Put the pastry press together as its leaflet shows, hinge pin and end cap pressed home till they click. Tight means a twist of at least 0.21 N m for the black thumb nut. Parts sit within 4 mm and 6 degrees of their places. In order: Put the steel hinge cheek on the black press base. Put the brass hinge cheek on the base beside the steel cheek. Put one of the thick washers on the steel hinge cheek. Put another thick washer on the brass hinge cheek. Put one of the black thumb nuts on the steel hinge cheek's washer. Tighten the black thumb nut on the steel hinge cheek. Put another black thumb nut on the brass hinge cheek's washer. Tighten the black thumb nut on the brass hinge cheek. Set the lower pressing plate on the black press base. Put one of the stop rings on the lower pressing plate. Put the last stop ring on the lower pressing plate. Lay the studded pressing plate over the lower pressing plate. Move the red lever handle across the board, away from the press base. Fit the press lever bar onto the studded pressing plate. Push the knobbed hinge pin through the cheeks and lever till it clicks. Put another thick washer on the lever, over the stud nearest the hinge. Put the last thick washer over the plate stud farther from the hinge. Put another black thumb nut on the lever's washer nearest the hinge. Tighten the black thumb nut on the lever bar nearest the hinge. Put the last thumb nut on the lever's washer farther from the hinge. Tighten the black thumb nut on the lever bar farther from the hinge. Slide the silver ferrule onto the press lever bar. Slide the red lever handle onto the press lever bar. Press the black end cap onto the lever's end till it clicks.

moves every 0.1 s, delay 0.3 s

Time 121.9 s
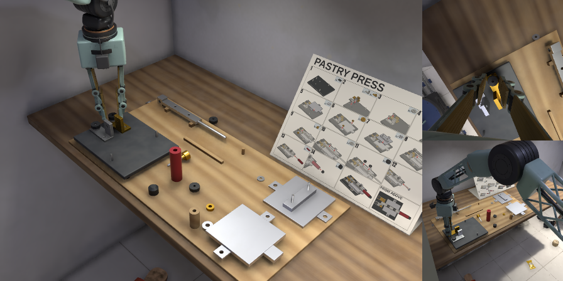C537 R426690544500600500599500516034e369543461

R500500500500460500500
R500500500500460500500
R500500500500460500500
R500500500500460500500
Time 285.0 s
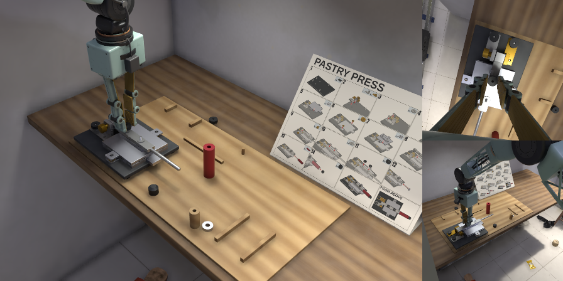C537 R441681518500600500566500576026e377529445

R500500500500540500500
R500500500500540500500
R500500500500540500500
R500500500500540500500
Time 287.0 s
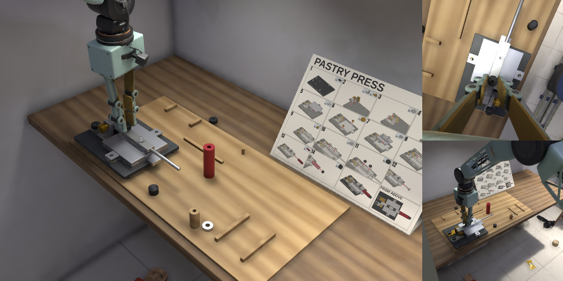C537 R441681518500600500438500421026e377529446

R500500500500540500500
R500500500500540500500
R500500500500540500500
R500500500500538500510
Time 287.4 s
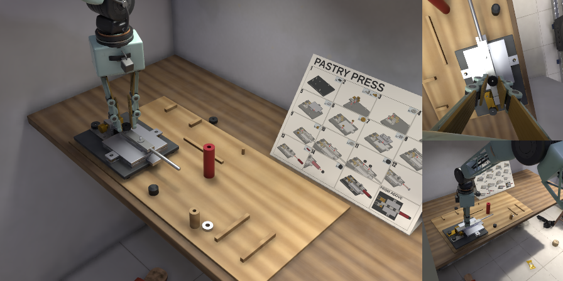C537 R441681518499600500404499472026e377529445

R500500500500522500507
R500500500500500500500
R500500500500480500500
R500500500501466500500
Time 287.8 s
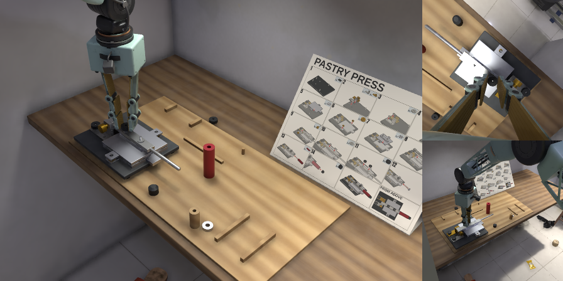C537 R441681518500600500404500528026e377529445

R500500500501460500500
R500500499500459500500
R500500500500459500500
R500501500500460500500
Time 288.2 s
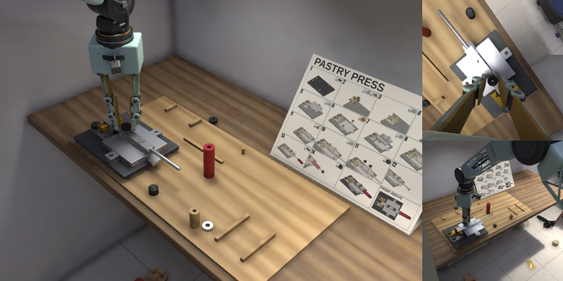C537 R441681518500600501400500494033e377529445

R500500500500460499500
R500500500500460499500
R500500500500460500500
R500500500500460500500
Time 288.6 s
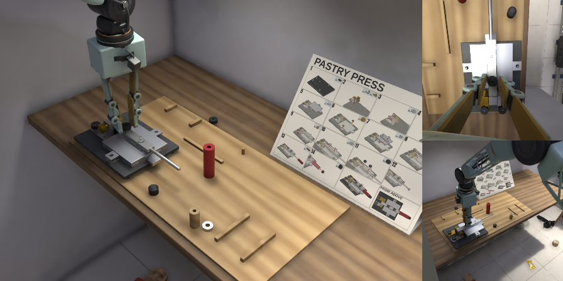C537 R441681518500600500422500437033e377529445

R500500500500460500500
R500499500500460500500
R500501500500460500500
R500501500500460500500
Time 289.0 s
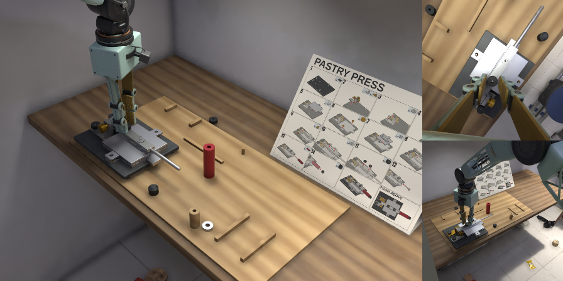C537 R441681518500600500466500406033e377529445

R500500500500460499500
R500500500500459499500
R500499500500460500500
R500500500500460500500
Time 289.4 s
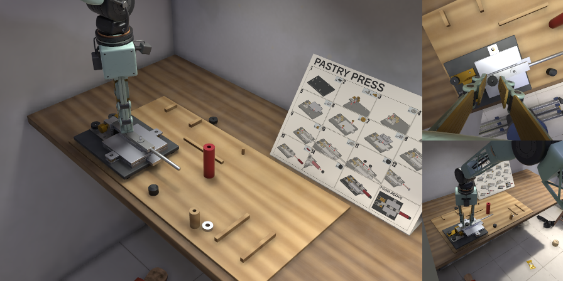C537 R441681518500600500534500406033e377529445

R500500500500460500500
R500500500500460500500
R500500500500460500500
R500500500500460499500
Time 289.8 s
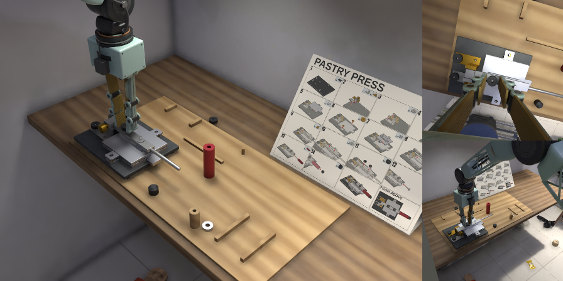C537 R441681518500600501578500437033e377529445

R500500500500460499500
R500500500500460500500
R500501500500460500500
R500500500500459500500
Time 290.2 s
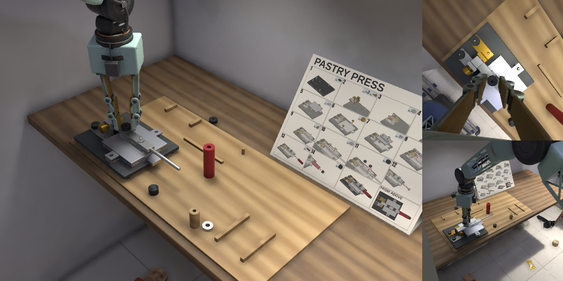C537 R441681518500600501600500501033e377529445

R500500500500459500500
R500500500500460500500
R500500500500460499500
R500500500500460499500
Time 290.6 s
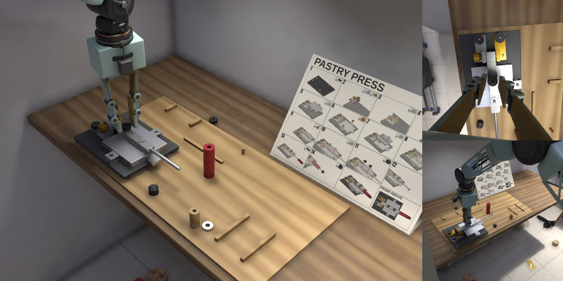C537 R441681518500600501585500553033e377529445

R500500500500460500500
R500500500500460500500
R500500500500460500500
R500500500500460500500
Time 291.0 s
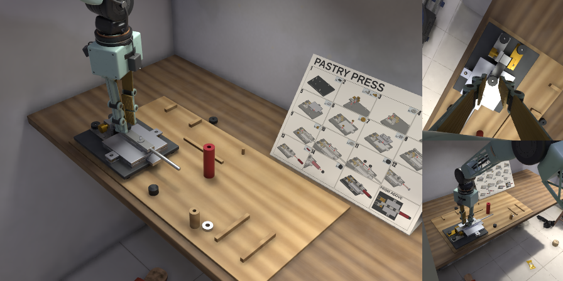C537 R441681518500600501531499595033e377529445

R500500500500461500500
R500500500500474500500
R500500500500490500500
hold
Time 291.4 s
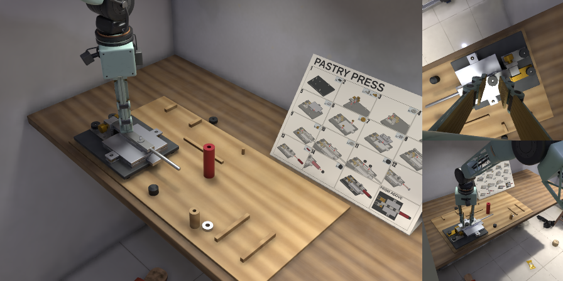C537 R441681518500600501470499595033e377529445

R500500500
R500499500500501500467
R500500500500504500500
R500500500500508500500
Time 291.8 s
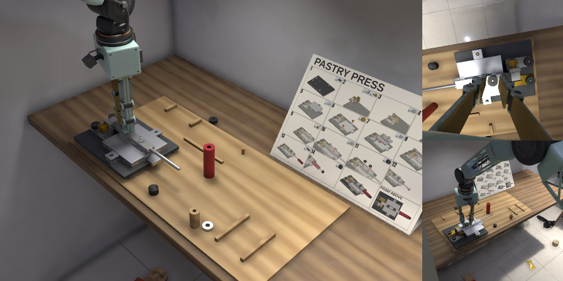C537 R441681518500600500455499589033e377529445

R500500500500520500500
R500500500500533500500
R500500500500539500500
R500500500500540500500
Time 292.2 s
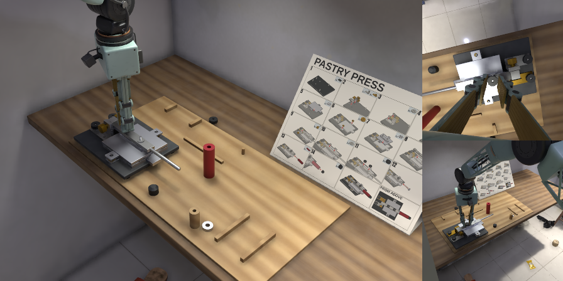C537 R441681518500600501461499592027e377529445

R500500500500540500500
R500500500500540500500
R500500500500540500500
R500500500500540500500
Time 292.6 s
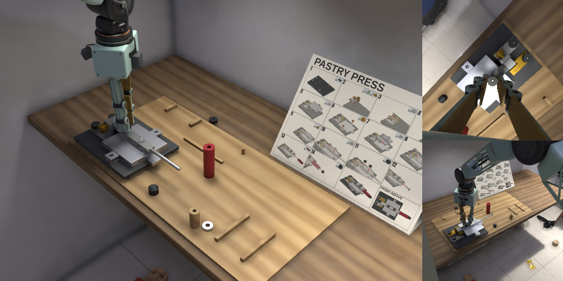C537 R441681518500600501522499598026e377529445

R500500500500541500500
R500500500500541500500
R500500500500540500500
R500500500500540500500
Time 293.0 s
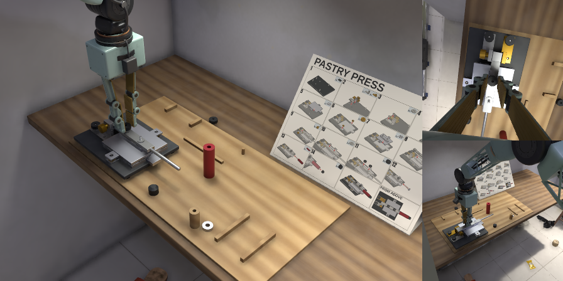C537 R441681518500600500574499567026e376529445

R500500500500540501500
R500500500501540501500
R500500500500540500500
R500500500500540500500
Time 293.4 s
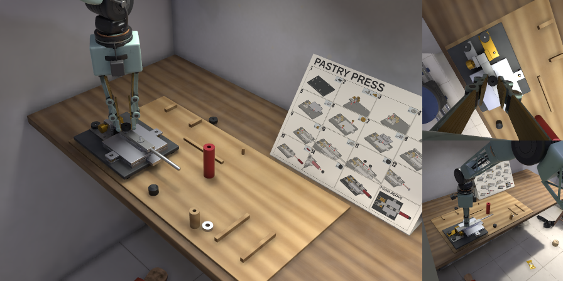C537 R441681518500600500599500511026e376529446

R500500500500540500500
R500500500501540500500
R500500500500541501500
R500500500500541501500
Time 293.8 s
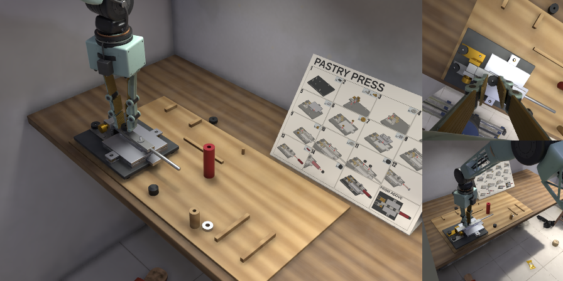C537 R441681518501600500588499452026e376529446

R500500500500540500500
R500500500500540500500
R500500500500540500500
R500500500501540500500
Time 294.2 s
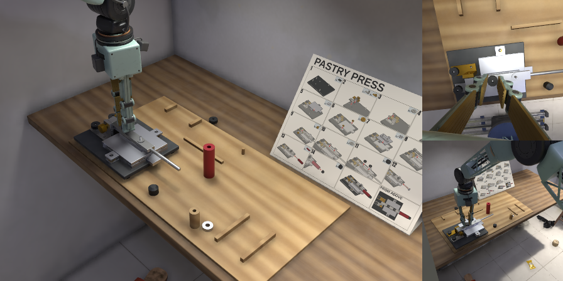C537 R441681518500600500543500410026e377529446

R500500500501540500500
R500500500500540500500
R500501500500540500500
R500501500500541500500
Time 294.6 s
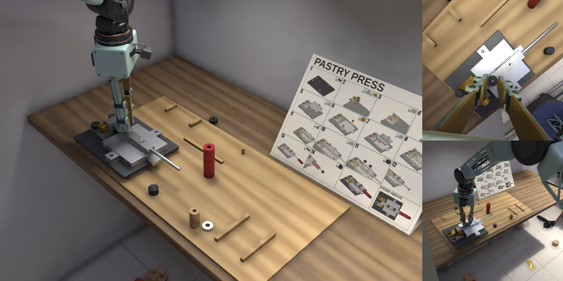C537 R441681518500600500490500400026e377529446

R500500500501540500500
R500500500501540500500
R500500500501540500500
R500500500500540500500
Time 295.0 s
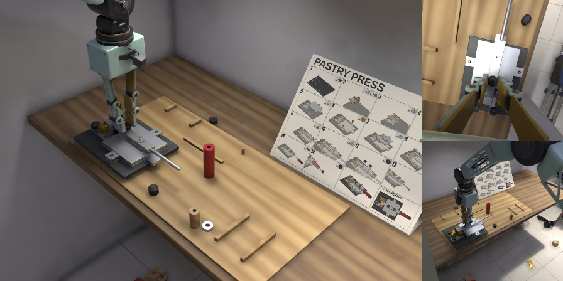C537 R441682518500600500429499430026e377529446

R500500500500540500500
R500500500500540500500
R500500500500540500510
R500500500500526500507
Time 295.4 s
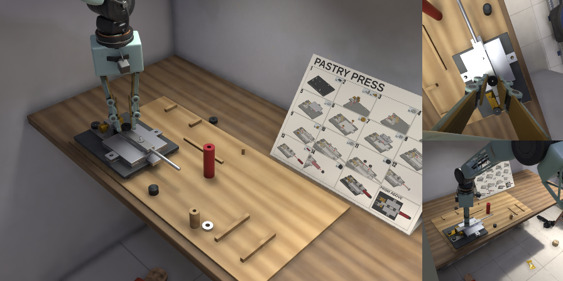C537 R441682518500600500401500484026e377529445

R500500500500504500500
R500500500500483500500
R500501500500468500500
R500500500500461500500
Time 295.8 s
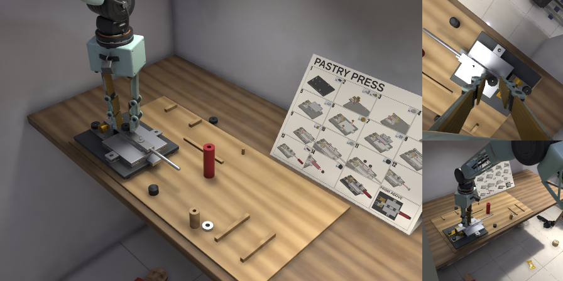C537 R441682518500600500404500529036e377529445

R500500500500460500500
R500500500500460500500
R500500500500459500500
R500500500500459500500
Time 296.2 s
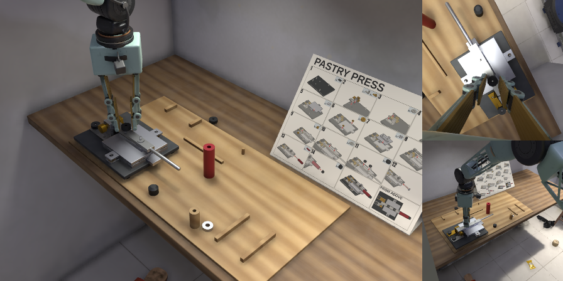C537 R441682518500600500402500482034e377529445

R500500500500460500500
R500500500500460500500
R500500500500460500500
R500500500500460500500
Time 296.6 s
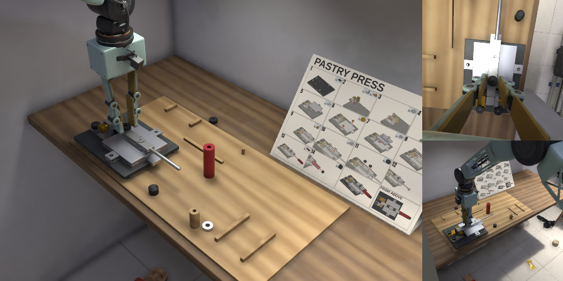C537 R441682518500600500431500428034e377529446

R500500500500460500500
R500500500500460500500
R500500500500460500500
R500500500500460500500
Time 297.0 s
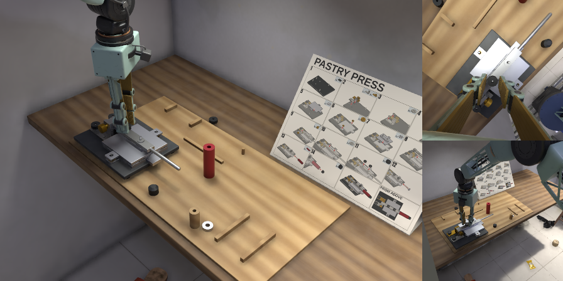C537 R441682518500600500485500401034e377529446

R500500500500460500500
R500500500500460500500
R500500500501460500500
R500500500501459500500
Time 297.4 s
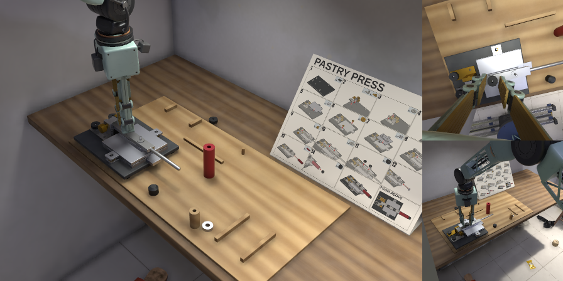C537 R441682518500600500545500411034e377529446

R501500500500460500500
R500500500500460499500
R500500500500460499500
R500499500500460500500
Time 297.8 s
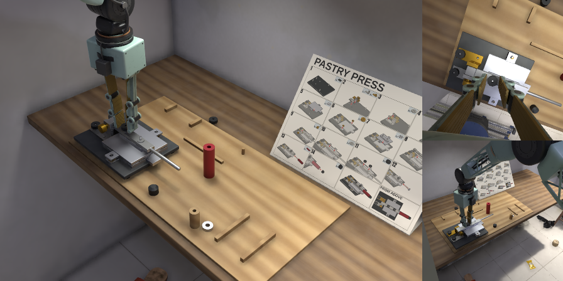C537 R441682518500600501589500454034e377529445

R500501500500460500500
R500501499500460500500
R500499500500460500500
R500500500500460500500
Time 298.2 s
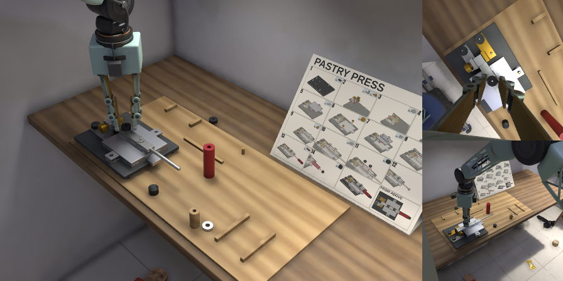C537 R441682518500600500599500514034e377529445

R500500500500459499500
R500500500500460499500
R500500500500460500500
R500500500500460500500
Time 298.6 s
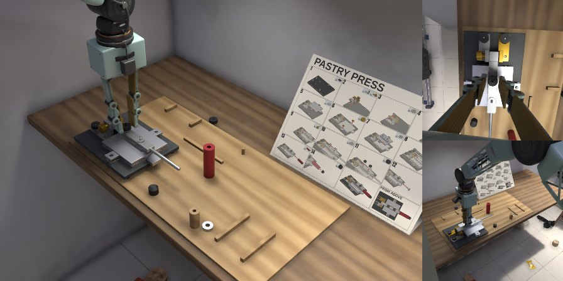C537 R441682518500600501578500563034e377529445

R500500500500460500500
R500500500500460500500
R500501500500460500500
R500500500500460500500
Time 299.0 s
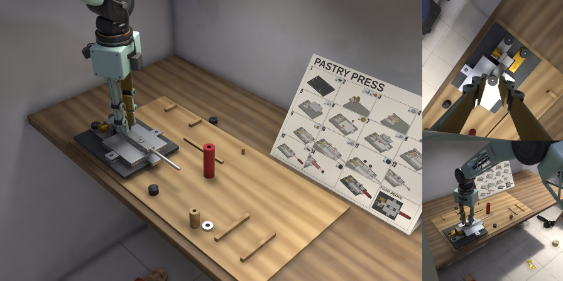C537 R441682518500600501519499598034e377529445

R500500500500471500500
R500500500500487500500
hold
hold
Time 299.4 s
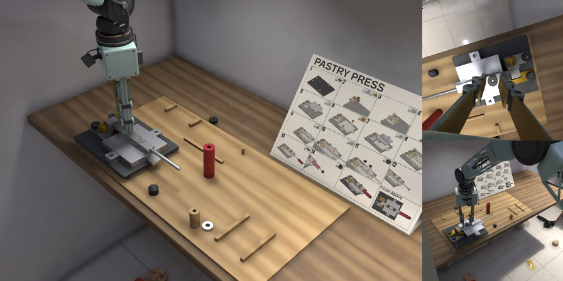C537 R441682518500600500461499592034e377529445

R500500500500505500466
R500500500500510500500
R500500500500523500500
R500500500500535500500
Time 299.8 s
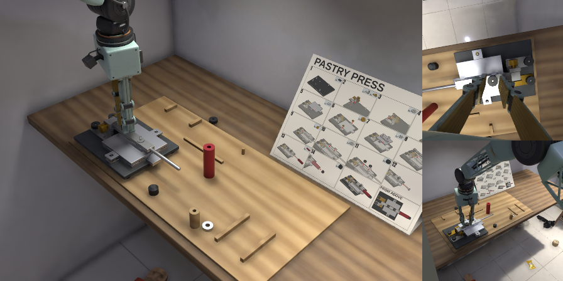C537 R441682518500600500456499590034e377529445

R500500500500540500500
R500500500500540500500
R500500500500540500500
R500500500500540500500
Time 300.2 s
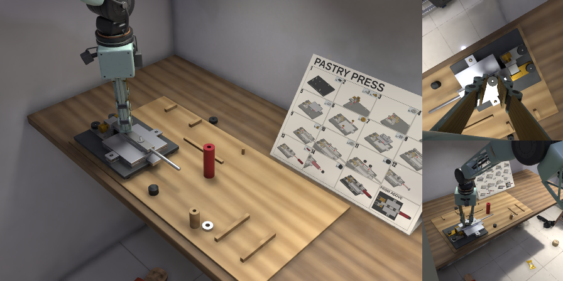C537 R441682518500600500487499599027e377529445

R500500500500541500500
R500500500500540500500
R500500500500540500500
R500500500500540500500
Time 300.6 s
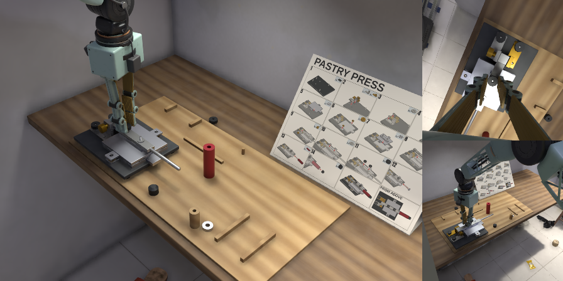C537 R441682518500600500547500588027e377529445

R500500500500540500500
R500500500500540500500
R500500500501540500500
R500500500501541500500
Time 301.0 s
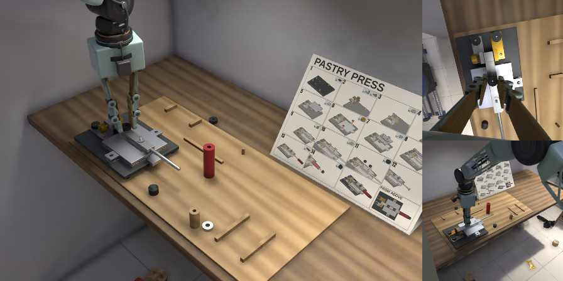C537 R441682518500600500592500538027e377529446

R501500500500541500500
R501500500500540501500
R500500500500540500500
R500500500500540500500
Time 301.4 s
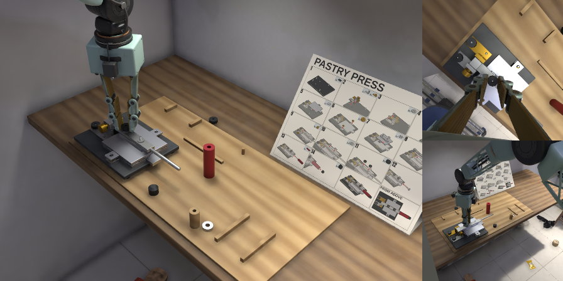C537 R441682518500600501597500477027e377529445

R500500500500540500500
R500500500500540500500
R500500500500540500500
R500500500500541500500
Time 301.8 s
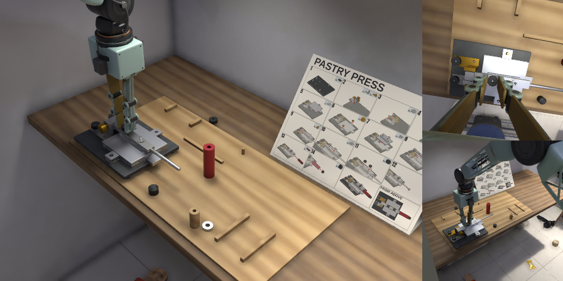C537 R441682518500600500566500425027e377529446

R500500500500540500500
R501500500500540501500
R500500500501540500500
R500500500501541500500
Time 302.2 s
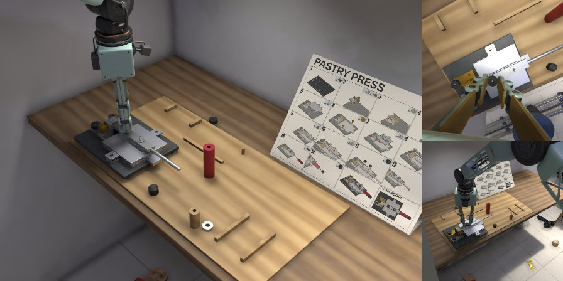C537 R441682518500600500510500401027e377529446

R500500500500540500500
R500500500500540500500
R500500500500540500500
R500500500500540500500
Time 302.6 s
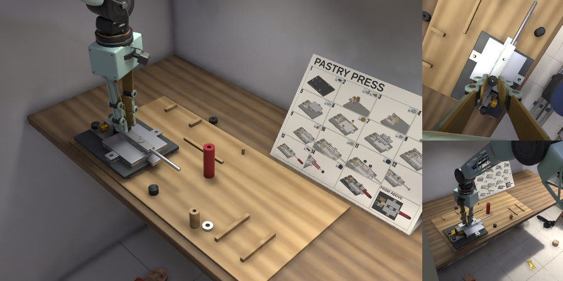C537 R441682518500600500451500413027e377529445

R500500500501541500500
R500500500501540500500
R501500500500540500500
R500500500500540500500
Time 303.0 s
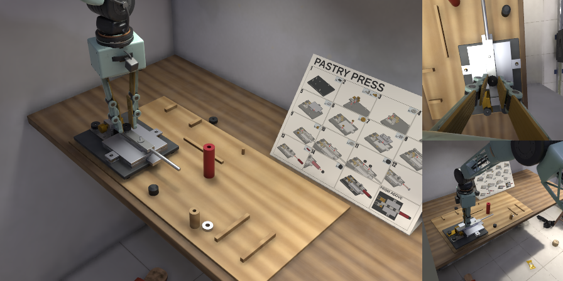C537 R441682518500600500413500451027e377530446

R500500500500538500510
R500500500500521500506
R500500500500500500500
R500500500500480500500
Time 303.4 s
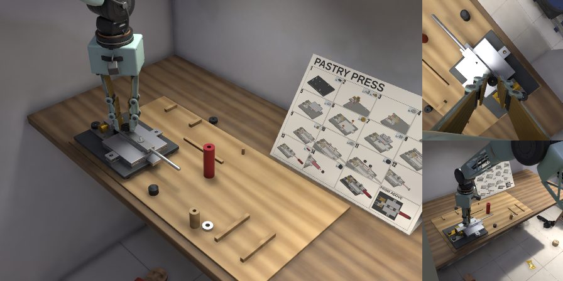C537 R441682518500600500402500517027e377529445

R500500500500466500500
R500500500500460500500
R500500500500460500500
R500500500500460500500
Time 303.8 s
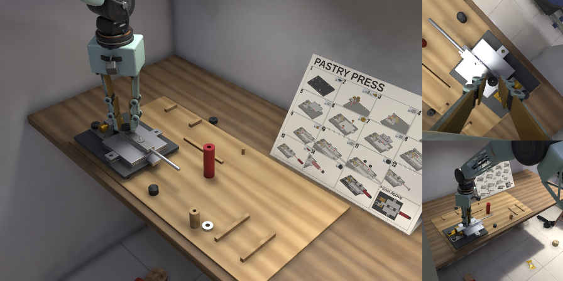C537 R441682518500600500400500509033e377529445

R500500500500459500500
R500500500500459500500
R500500500500460500500
R500500500500460500500
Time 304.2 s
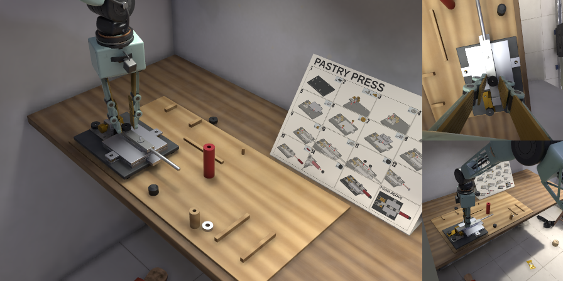C537 R441682518500600500414500450033e377529446

R500500500500460500500
R500500500500460500500
R500500500500460500500
R500500500500460500500
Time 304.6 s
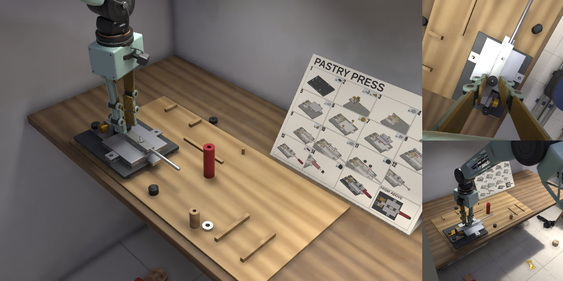C537 R441682518500600500459500409033e377529446

R500500500500460500500
R500500500500460500500
R500500500500460500500
R500500500500460500500
